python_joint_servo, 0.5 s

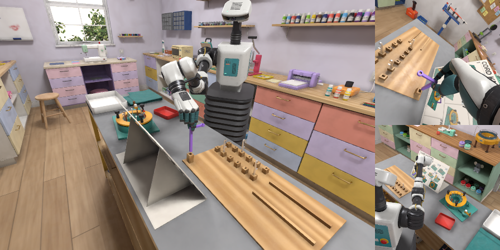R joints 70 -9 60 24 -92 -34, 698 -47 177, 4 9 -100, 65 76 9, 0, tips 16 35 125, 16 55 126, 6 45 63, -10 42 56, -22 41 51. Torso joints 270. Base. Camera 1279 151 504, -83 -31 -46, -35 94 1
arm.servo_j([1.221, -0.163, 1.043, 0.414, -1.598, -0.595])
arm.gripper.move(0.000)
arm.move_thumb(0.016, 0.035, 0.125)
arm.move_index(0.016, 0.055, 0.126)
arm.move_middle(0.006, 0.045, 0.063)
arm.move_ring(-0.010, 0.042, 0.056)
arm.move_little(-0.022, 0.041, 0.051)
torso.move(0.270)
base.move(0.000, 0.000, 0.000)

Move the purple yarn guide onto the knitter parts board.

arm.servo_j([1.230, -0.159, 0.993, 0.424, -1.599, -0.633])
arm.move_thumb(0.017, 0.044, 0.122)
arm.move_index(0.018, 0.046, 0.123)
arm.move_ring(-0.010, 0.043, 0.056)
arm.move_little(-0.021, 0.041, 0.051)
base.move(0.000, 0.000, 0.001)
